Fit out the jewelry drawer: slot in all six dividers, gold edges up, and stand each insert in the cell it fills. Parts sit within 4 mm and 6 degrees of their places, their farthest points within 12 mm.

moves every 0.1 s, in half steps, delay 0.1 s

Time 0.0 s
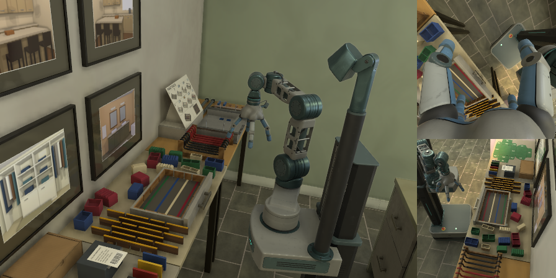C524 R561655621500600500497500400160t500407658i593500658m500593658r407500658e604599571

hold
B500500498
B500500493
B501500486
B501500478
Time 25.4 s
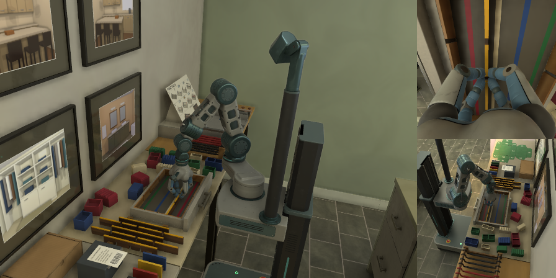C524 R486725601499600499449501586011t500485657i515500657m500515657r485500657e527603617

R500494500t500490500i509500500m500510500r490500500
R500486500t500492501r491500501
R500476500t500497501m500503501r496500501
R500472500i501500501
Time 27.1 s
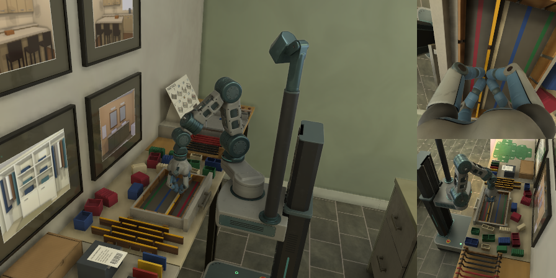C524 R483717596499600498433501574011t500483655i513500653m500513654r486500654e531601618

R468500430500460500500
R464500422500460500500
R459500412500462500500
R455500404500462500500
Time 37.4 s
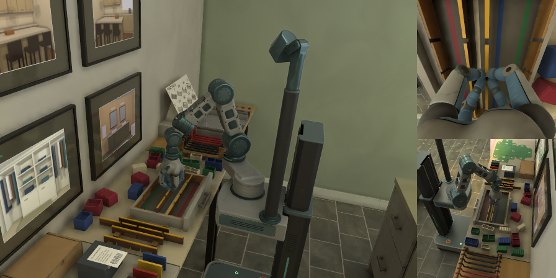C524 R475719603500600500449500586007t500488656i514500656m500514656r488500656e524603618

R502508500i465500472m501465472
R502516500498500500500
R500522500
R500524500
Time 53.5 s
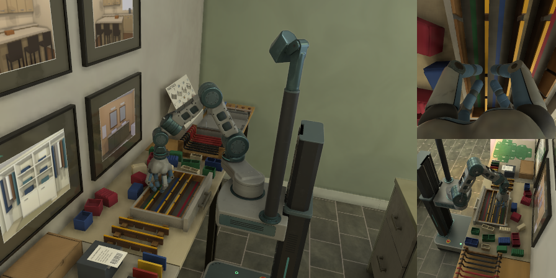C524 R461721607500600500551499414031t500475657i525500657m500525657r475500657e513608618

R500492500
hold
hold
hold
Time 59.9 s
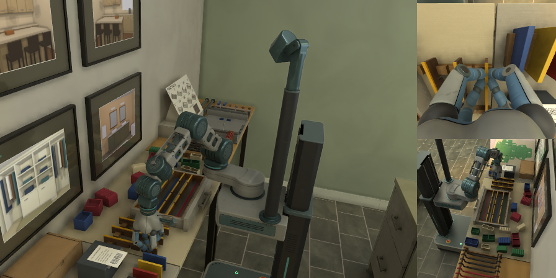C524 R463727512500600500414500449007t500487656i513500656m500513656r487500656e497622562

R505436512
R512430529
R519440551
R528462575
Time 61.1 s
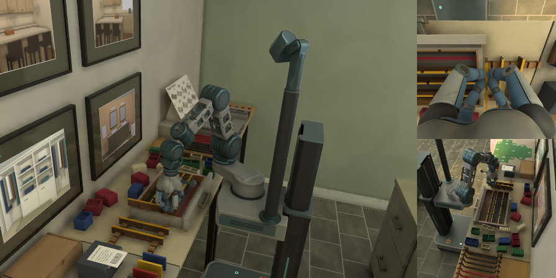C524 R479710555499600500414499449007t500487656i513500656m500513656r487500656e519604599

R537500598
R530502582
R523506563
R514514539
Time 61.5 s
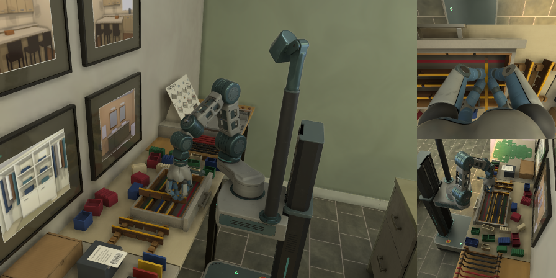C524 R487710575499600499414499449007t500487656i513500656m500513656r487500656e530600612

R507520520
R502518506
R500510500
R500504500
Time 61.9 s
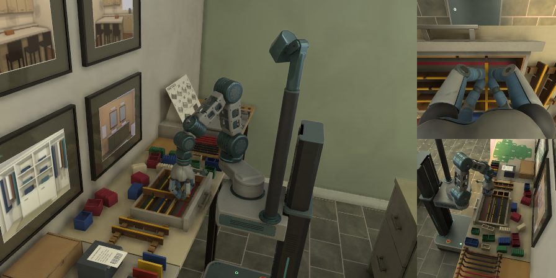C524 R489714581500600500414500449007t500487656i513500656m500513656r487500656e531600614

hold
hold
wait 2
R500500500500500504500t500521487m501465473
R500500502500500508500
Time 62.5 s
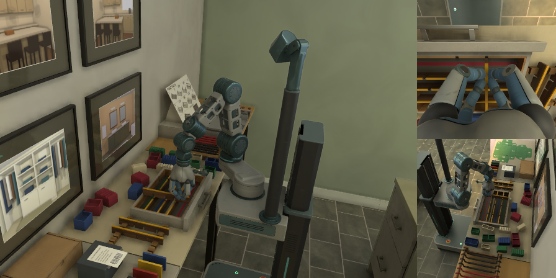C524 R489714581500600500414500449007t500487656i513500656m500513656r487500656e531600614

R502504502501498510500
R502508502503498510500
R502510502
R500508500500500504500
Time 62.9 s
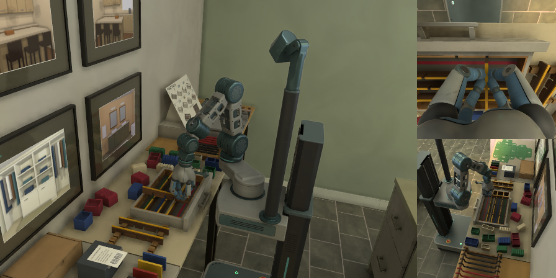C524 R489715581494600501414495449007t500487656i513500656m500513656r487500656e533600614

R500506500
R500506498
R500504496
R500504494
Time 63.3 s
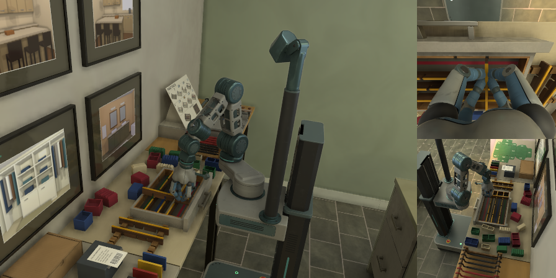C524 R489717581492600501414493449007t500487656i513500656m500513656r487500656e532600613

R498504494500500498500
R498504494500500496500
R500502498498498496500
R502504500498498494500
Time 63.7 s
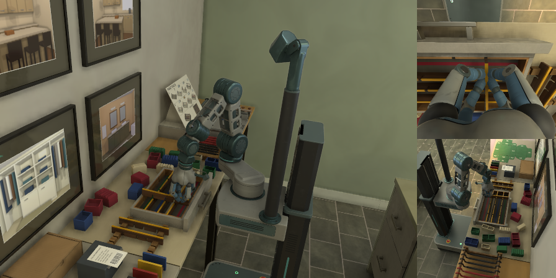C524 R489717580494600501414495449007t500487656i513500656m500513656r487500656e531601612

R502504502
R502504502498504498500
R502502504498506498500
R500502504500506498500
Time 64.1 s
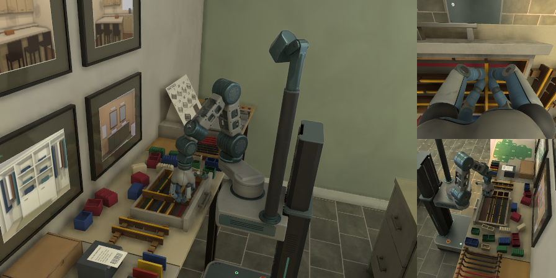C524 R489718580496600500414497448007t500487656i513500656m500513656r487500656e530601612

R498506502500502498500
R498506500500498500500
R498504500
hold
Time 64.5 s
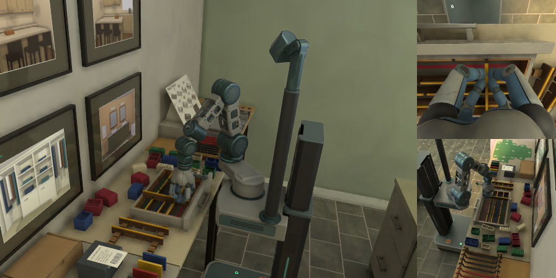C524 R489719581497600499414497450007t500487656i513500656m500513656r487500656e529601612

hold
hold
R500502500m501465472r535500472
R500506500
R500516500
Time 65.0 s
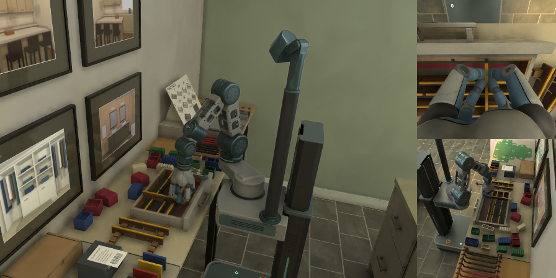C524 R489720581497600500414497450007t500487656i513500656m500513656r487500656e529601611

R500522500
R500524500498500500500
R500524500
R500518500
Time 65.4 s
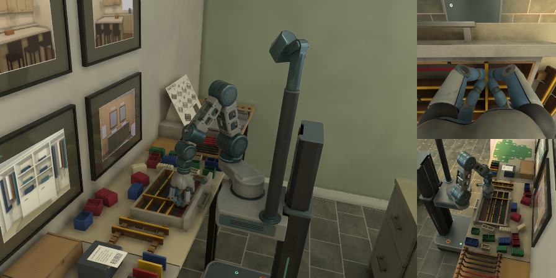C524 R489724581497600499414497450007t500487656i513500656m500513656r487500656e526602609

R500510500
hold
hold
hold
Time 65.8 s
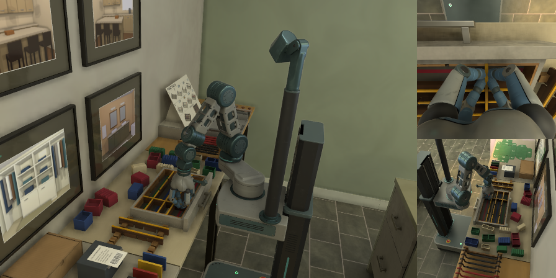C524 R489726581497600499414497450007t500487656i513500656m500513656r487500656e524603608

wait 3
Rt500520488i466500474m501466474r534500474
Rt500510495i482500490m501482490r518500490
R500498500t500499500i501500500m500501500r499500500
Rt500498500i502500500m500502500r498500500
R500496500t500496500i504500500m500504500r496500500
R500490500t500492500i508500500m500508500r491500500
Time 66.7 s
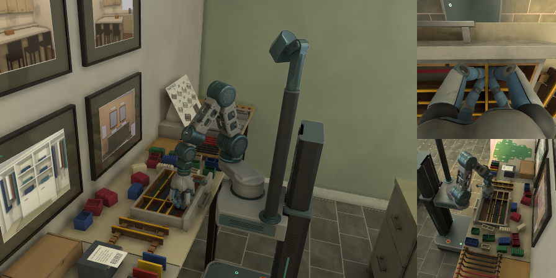C524 R489726581497600499414497450012t500485656i515500657m500516657r485500657e524603608

R500484498t500490501i510500500m500510500r490500500
R498468492
R493458482t500497501i504500501m500503501r497500501
R484466463i501500501
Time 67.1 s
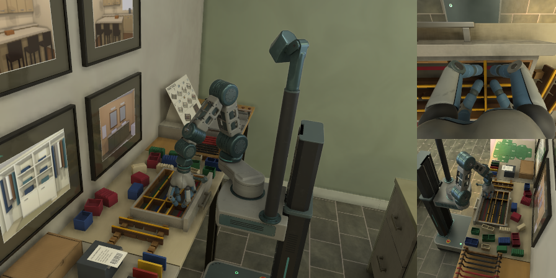C524 R488721580497600499414497450031t500475657i525500657m500525657r475500657e527602610

R475484439502500498500
R466498418
R459500404e451522439
R458500396
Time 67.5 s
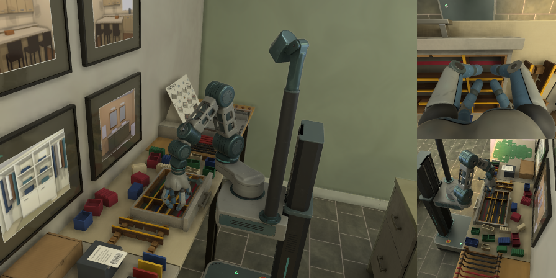C524 R483718566498600500414498450030t500475657i525500658m500524658r475500658e522602605

R458500394500500498500
R456500394
R456500396
R463502404
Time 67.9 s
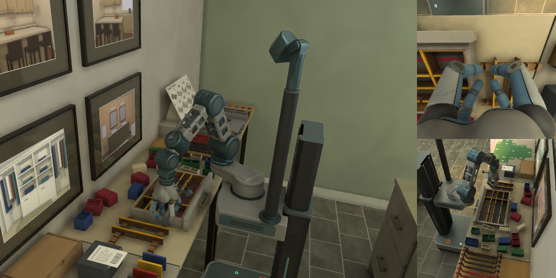C524 R474718544500600500414500450030t500475657i525500658m500524658r475500658e512608590

R465506416500500500500
R475512437
R484516461
R493516482
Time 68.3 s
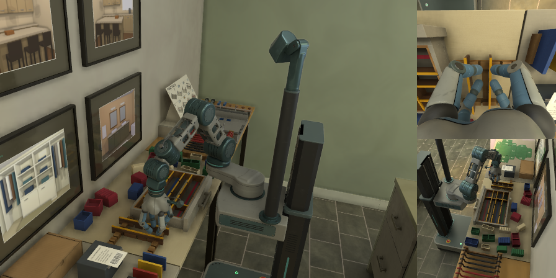C524 R468719528500600501414501450030t500475657i525500658m500524658r475500658e503613576

R496510494
R500506500
hold
hold
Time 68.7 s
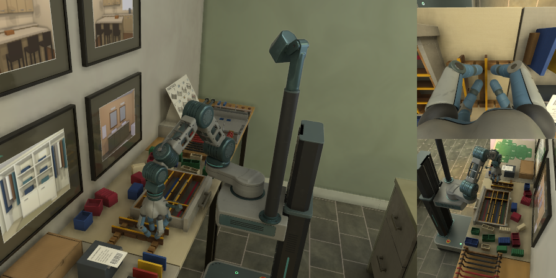C524 R467721526500600500414500450030t500475657i525500658m500524658r475500658e502615574

hold
R500504500
R500510500
R500520500
R500526502
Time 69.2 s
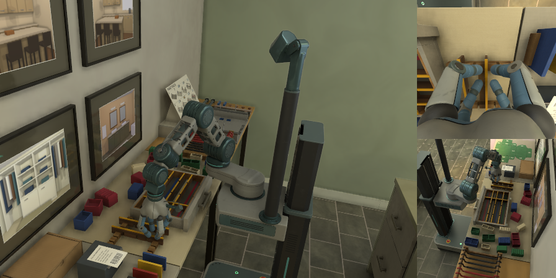C524 R467722526500600500414500450030t500475657i525500658m500524658r475500658e502615574

R500522502
R500514500
R500506500
hold
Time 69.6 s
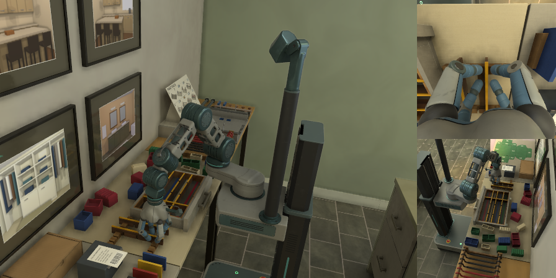C524 R467727526500600500414500450030t500475657i525500658m500524658r475500658e500617572

hold
Rt500505500i495500500m500494500r506500500
hold
Rt500505500i495500500m500494500r506500500
Rt500505500i495500500m500494500r506500500
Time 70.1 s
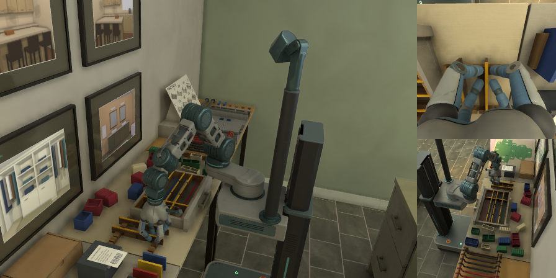C524 R467727526500600500414500450023t500479657i522500658m500521658r479500658e500617572

Rt500505500i495500500m500494500r506500500
Rt500505500i495500500m500494500r506500500
Rt500505500i495500500m500499499r501500499
Rt500501500i499500500m500497499r503500499
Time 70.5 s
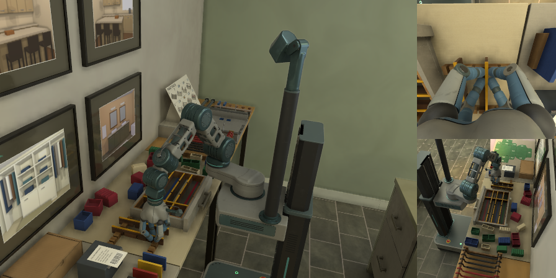C524 R467727526500600500414500450013t500484658i517500658m500516659r484500659e500617572

Rt500510494i484500491m500482490r518500490
Rt500519487i471500480m500468479r532500479
Rt500526482i462500471m500460469r540500469
Ri464500472
R500500500t500523485r538500471
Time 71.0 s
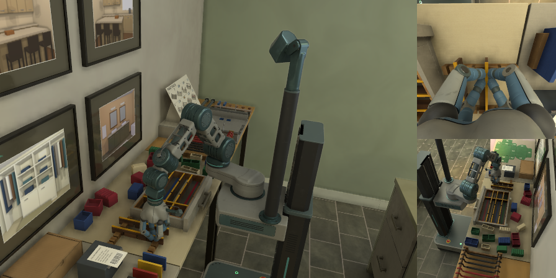C524 R467727526500600500414500450007t500487656i513500656m500513657r487500657e500617572

Ri465500473
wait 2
R500492500
R500480500
R502456506
R505436514e522476535
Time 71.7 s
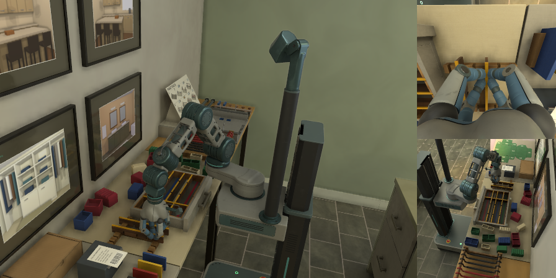C524 R467724527500600500414500450007t500487656i513500656m500513657r487500657e501616573

R512430533e533470552
R521440555
R530464580
R537484596
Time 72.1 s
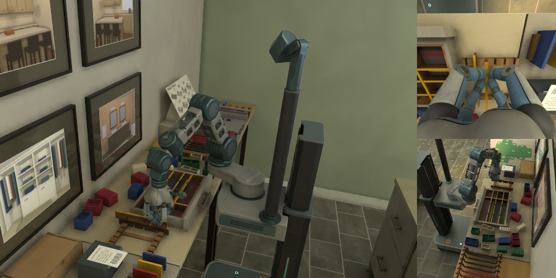C524 R470711535499600500414499450007t500487656i513500656m500513657r487500657e507610582

R540496606
R540498606
R540500606
R540500608
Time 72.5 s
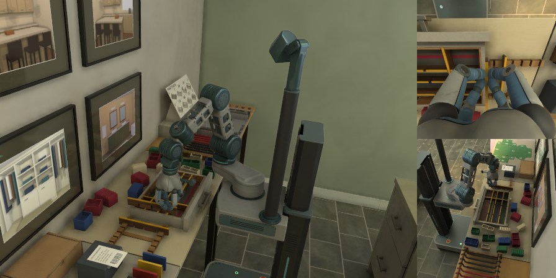C524 R478710557499600500414499450007t500487656i513500656m500513657r487500657e518604598

R540500608
R540500606
R540500604
R537500602
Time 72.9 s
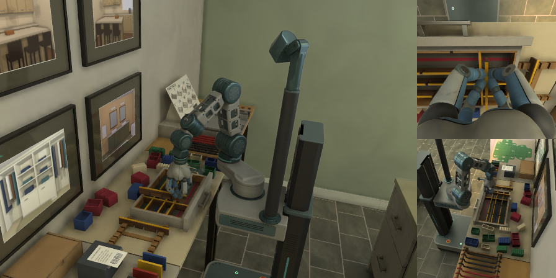C524 R487710580499600500414499450007t500487656i513500656m500513657r487500657e530600613

R533502588
R526506571
R516514543e522504507
R507520522e506506496
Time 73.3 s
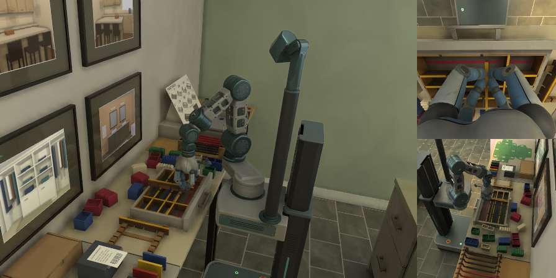C524 R493711597500600500414500450007t500487656i513500656m500513657r487500657e541599622

R504518508e496506494
R498510500e496504496
R498504500
hold
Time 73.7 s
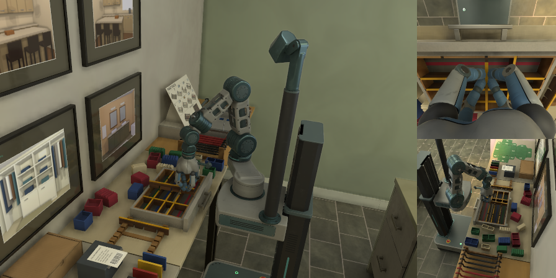C524 R493714598500600500414500450007t500487656i513500656m500513657r487500657e542600621

R500502500
hold
Ri465501473m499461470r538501471
Ri465501473m499461470r538501471
Ri465501473m499461470r538501471
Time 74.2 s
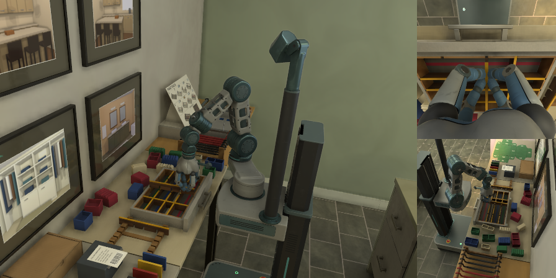C524 R493714598500600500414500450007t500487656i513500656m500513657r487500657e541600621

Ri465501473m499462470r538501471
Ri465501473m499462470r538501471
R500500500500498502500i465501473m499462470r538501471
R500500500500498506500i465501473m499461470r538501471
R502502502501500510500i465501473m499461470r538501471
R502504502503500512500t500522486i465501473m499461470r538501471
R502508502503500510500i465501473m499461470r538501471
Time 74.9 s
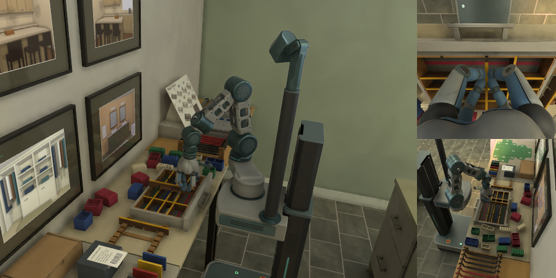C524 R493715598496600500414497449007t500487656i513500656m500513657r487500657e543600621

R500508500500500506500i465502473m499461470r538502471e508504496
R500508502i465502473m499462470r538502471e504504494
R500504500i465502473m499462470r538502471e500502496
R498504498500498500500i465502473m499461469r538502470
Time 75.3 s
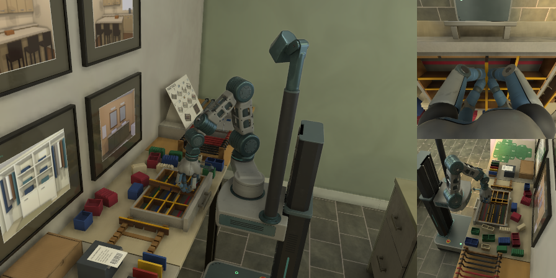C524 R494716599491600501414493449007t500487656i513500656m500513657r487500657e545600621

R498504494i465502473m499461469r538502470
R498504494i465502473m499461469r538502470
R498504494500500498500i465502473m499461469r538502470
R498502496498500496500i465502473m499462470r538502470
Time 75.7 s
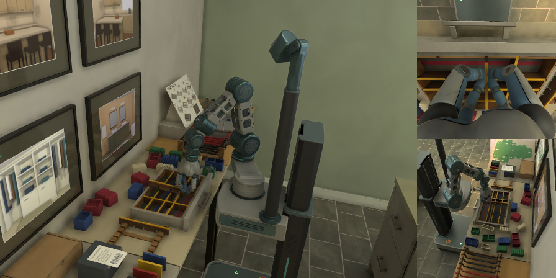C524 R493717598492600501415493448007t500487656i513500656m500513657r487500657e544600620

R502504498498498494500i465502473m499462469r538502470
R504504500i465502473m499462469r538502470
R502504502498502496500i465502473m499462469r538502470
R502502504498506498500i465502473m499462469r538502470
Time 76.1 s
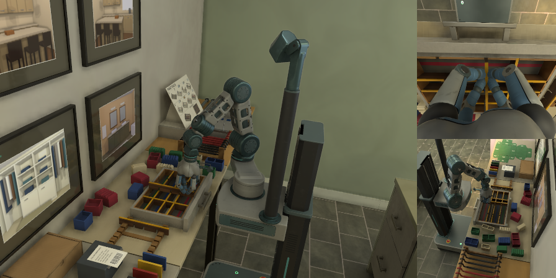C524 R493718598495600501415496447007t500487656i513500656m500513657r487500657e542601620

R502502504500506498500i465502473m499462469r538502470
R500504502i465502473m499462469r538502470
R498508500500500498500i465502473m499462469r538502470
R498506500500498498500i465502473m499462469r538502470
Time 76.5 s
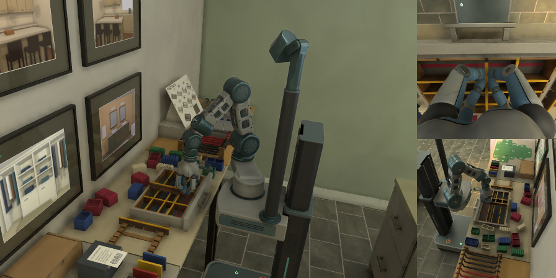C524 R493718598496600500413497450007t500487656i513500656m500513657r487500657e541601620

R498502500500498500500i465502473m499462469r538502470
Ri465502473m499462469r538502470
Ri465502473m499462469r538502470
Ri465502473m499462469r538502470
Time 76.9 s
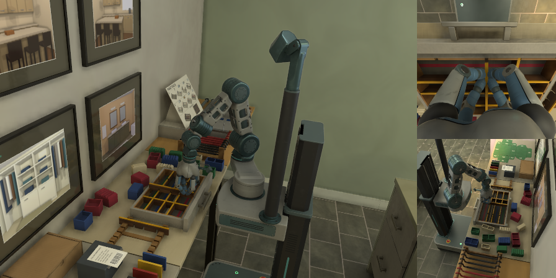C524 R493719598497600500414497449007t500487656i513500656m500513657r487500657e540601619

Ri465502473m499461469r538502470
R500502500i465502473m499461469r538502470
R500506500i465502473m499461469r538502470
R500516500i465502473m499461469r538502470
R500522500i465502473m499461469r538502470
R500524500i465502473m499461469r538502470
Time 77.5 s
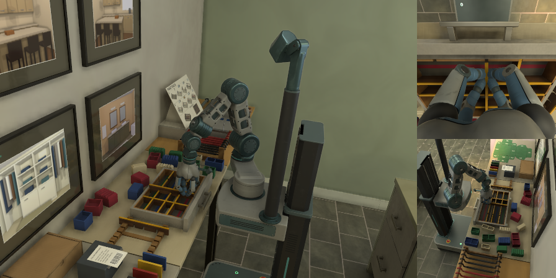C524 R493722599497600500414497449007t500487656i513500656m500513657r487500657e539602619

R500524500i465502473m499461469r538502470
R500518500i465502473m499461469r538502470
R500510498i465502473m499461469r538502470
Ri465502473m499461469r538502470
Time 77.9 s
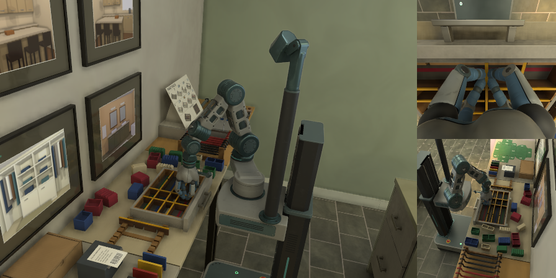C524 R493726598497600500414497449007t500487656i513500656m500513657r487500657e535603617

Ri465502473m498461469r538502470
R500502500i465502473m498461469r538502470
Ri465502473m498461469r538502470
Ri465502473m498461469r538502470
Rt500511494i481501488m499478487r521501487
R500500500t500501500i499500500m500499500r499500500
R500498500t500498500i502500500m500502500r498500500
R500498500t500496500i504500500m500504500r496500500
R500494500t500491500i509500500m500510499r490500500
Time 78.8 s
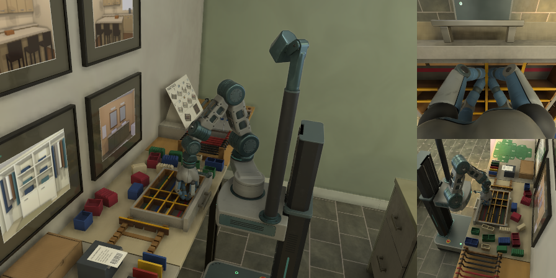C524 R493726598496600500414497449011t500486657i515500657m500515658r485500658e535603617

R500488500t500489500i511500500m500511499r489500499
R496476496t500492501i508500501
R487460491t500497501i503500501m500503500r497500500
R471458478
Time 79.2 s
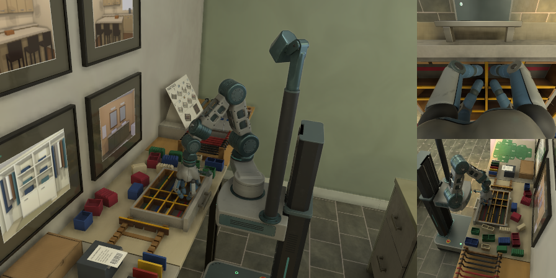C524 R493723598496600500414497449031t500475657i525500657m500525657r475500657e537602618

R448474461t500501500i499500500
R429490444500500498500m500499500
R416498432
R412500429
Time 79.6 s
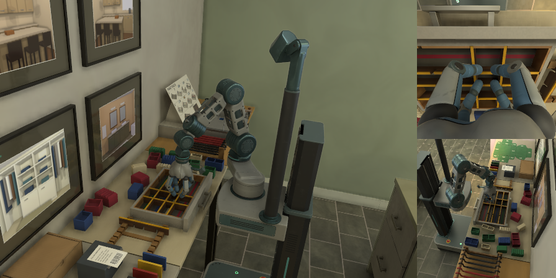C524 R483717591497600500414497449031t500475657i525500658m500525657r475500657e532603616

R410502429500500498500
R412500429e427534454
R410500429
R412500431500500500500
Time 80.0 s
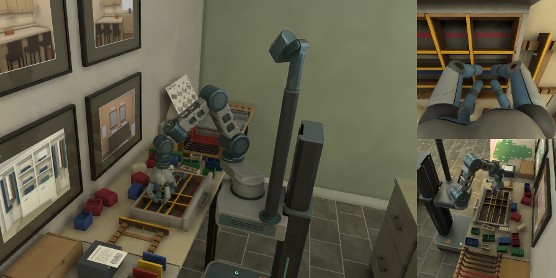C524 R465717575499600500414499449031t500475657i525500657m500525657r475500657e515609605

R410500429
R412502429
R416504432
R429510444
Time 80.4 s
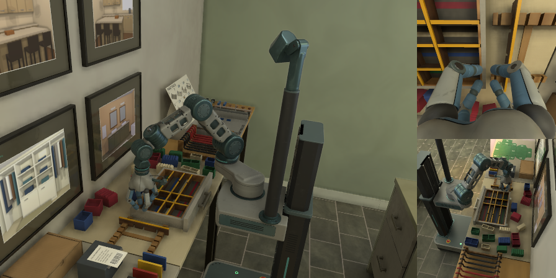C524 R446717560500600500414500449031t500475657i525500657m500525657r475500657e499616594

R448518459500502500500
R469520476
R485514489498500502500
R496506498
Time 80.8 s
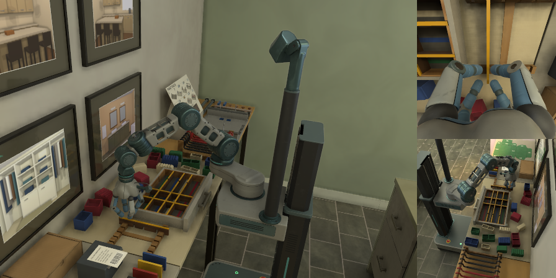C524 R435720551501600501413501450031t500475657i525500657m500525657r475500657e488623586

R502502502
hold
hold
R500500500
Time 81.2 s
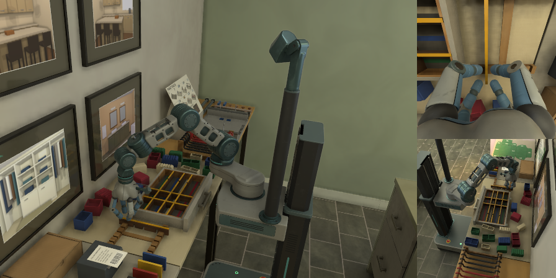C524 R434721551500600500414500450031t500475657i525500657m500525657r475500657e488624586

hold
hold
R500504500
R500510500
R500520500
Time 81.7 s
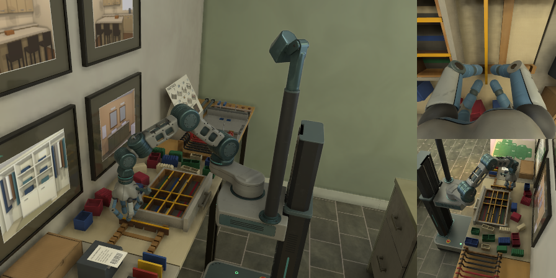C524 R434722551500600500414499450031t500475657i525500657m500525657r475500657e488624586

R500526500
R500524500
R500516500
hold
